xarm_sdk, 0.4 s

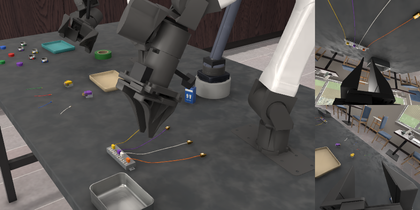R 300 -369 119, 73 60 -33, 67 -55 50, 75. L 318 226 77, 49 6 -87, -29 95 -9, 20. Camera 575 760 417, -42 -80 -44, -88 47 -1
right.set_servo_cartesian([299.7, -369.3, 118.7, 123.5, -53.1, 101.2])
right.set_gripper_position(850)
left.set_servo_cartesian([317.7, 226.1, 76.8, -173.8, 29.3, -160.1])
left.set_gripper_position(231)

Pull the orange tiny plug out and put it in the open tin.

left.set_servo_cartesian([335.3, 222.9, 52.8, -181.0, 30.2, -170.2])
